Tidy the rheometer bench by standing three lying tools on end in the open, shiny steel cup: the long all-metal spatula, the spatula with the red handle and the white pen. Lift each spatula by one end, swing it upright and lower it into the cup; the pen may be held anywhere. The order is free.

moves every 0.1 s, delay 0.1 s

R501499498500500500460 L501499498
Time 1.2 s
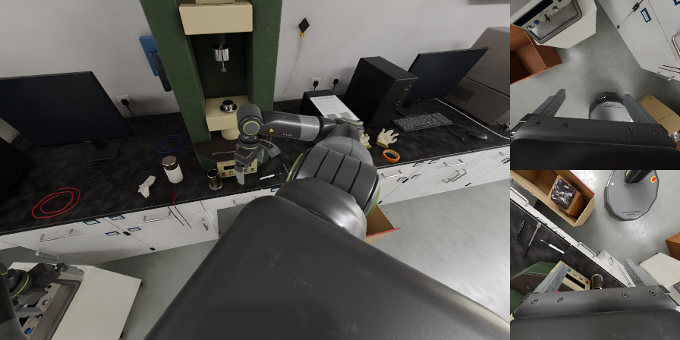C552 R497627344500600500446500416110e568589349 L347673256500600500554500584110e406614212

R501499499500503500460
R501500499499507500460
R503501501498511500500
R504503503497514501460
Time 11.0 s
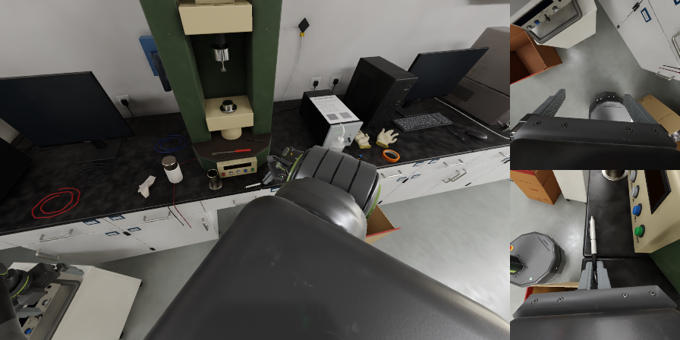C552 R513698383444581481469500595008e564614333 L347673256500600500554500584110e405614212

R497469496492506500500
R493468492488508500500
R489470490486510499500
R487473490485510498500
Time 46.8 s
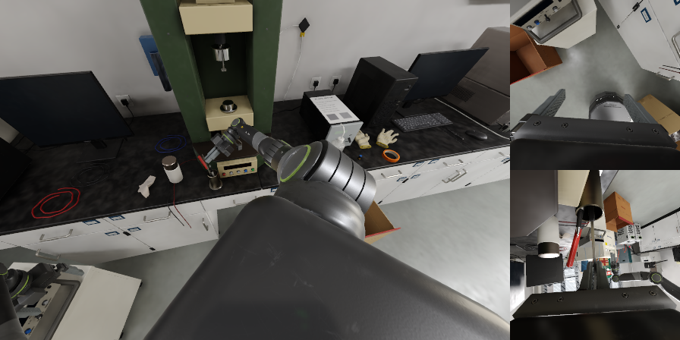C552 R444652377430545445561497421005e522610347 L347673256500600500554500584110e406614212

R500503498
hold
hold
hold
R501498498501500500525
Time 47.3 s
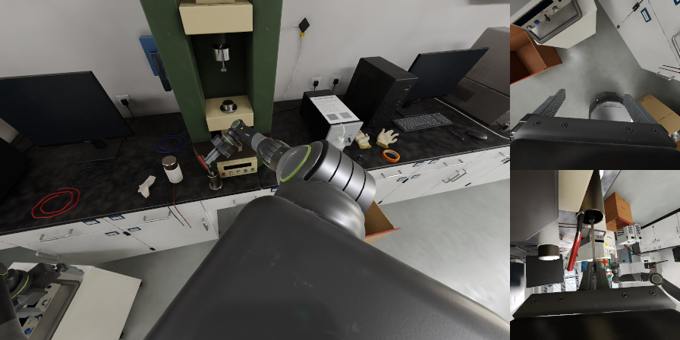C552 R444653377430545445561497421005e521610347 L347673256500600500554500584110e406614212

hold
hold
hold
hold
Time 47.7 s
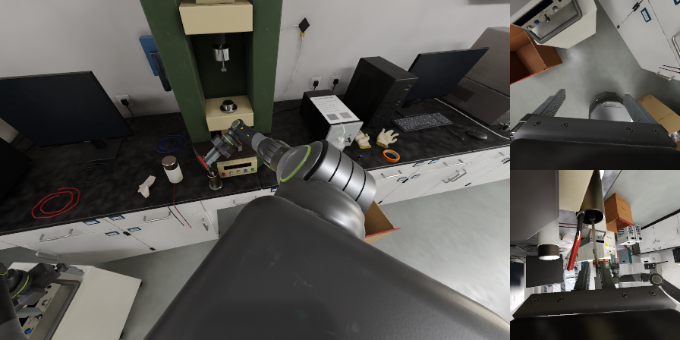C552 R444653377430546445561498421030e522611347 L347673256500600500554500584110e406614212

hold
R505495501500500500506
R512488507
R520480513500500500540
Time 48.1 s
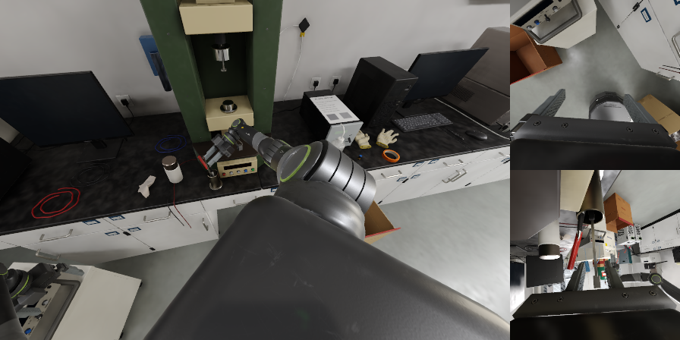C552 R446651379430546445561498421036e523609348 L347673256500600500554500584110e406614212

R525473517500500500540
R528468519500500500540
R528465519500500500540
R524468516500500500531
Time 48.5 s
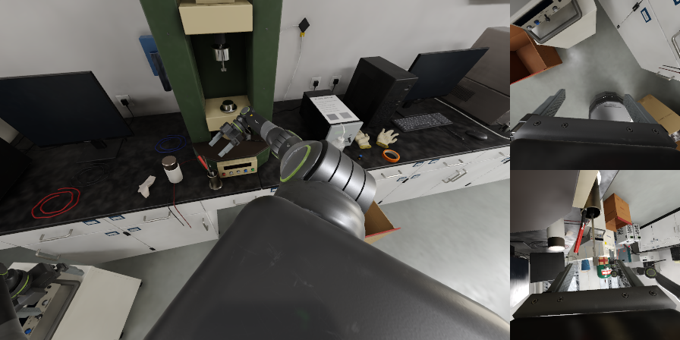C552 R458638388430546445561498421093e530602354 L347673256500600500554500584110e406614212

R519474512
R512482507
R505492502
R501497498
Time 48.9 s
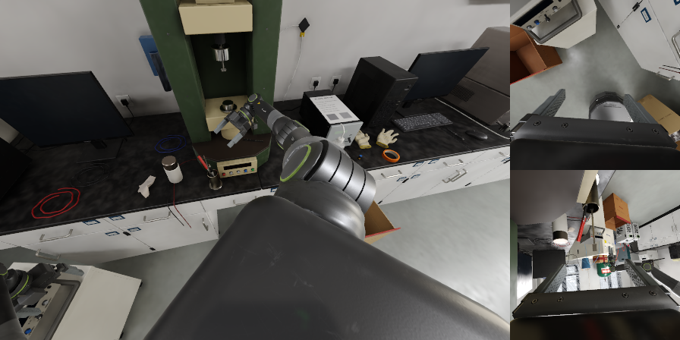C552 R463630393430546445561498421110e533597357 L347673256500600500554500584110e406614212

hold
hold
hold
hold
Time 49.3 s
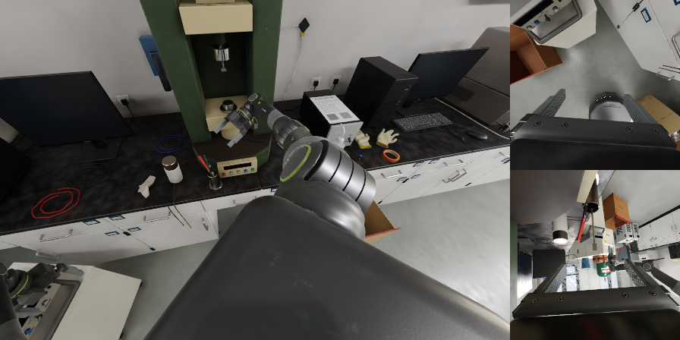C552 R463630393430546445561498421110e533597356 L347673256500600500554500584110e406614212

hold
hold
hold
hold
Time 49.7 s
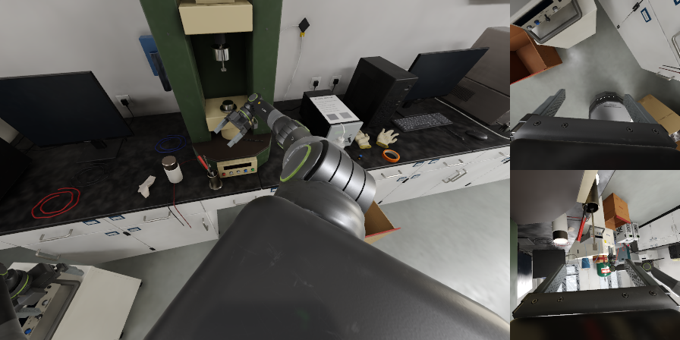C552 R463630393430546445561498421110e533597356 L347673256500600500554500584110e406614212

hold
hold
hold
hold
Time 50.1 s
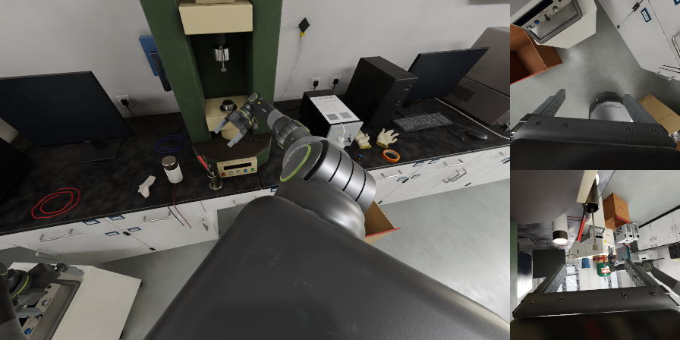C552 R463630393430546445561498421110e533597356 L347673256500600500554500584110e406614212

hold
hold
hold
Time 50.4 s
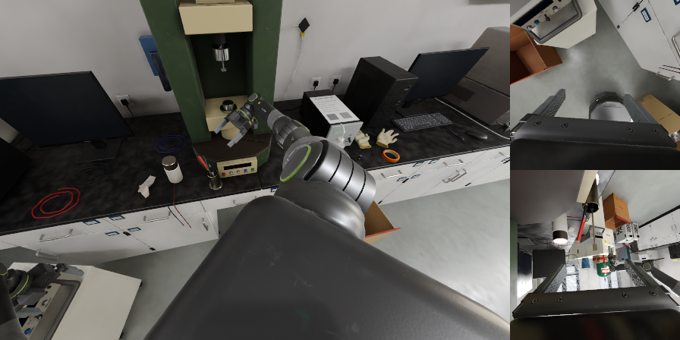C552 R463630393430546445561498421110e533597356 L347673256500600500554500584110e406614212

hold
hold
hold
hold
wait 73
done
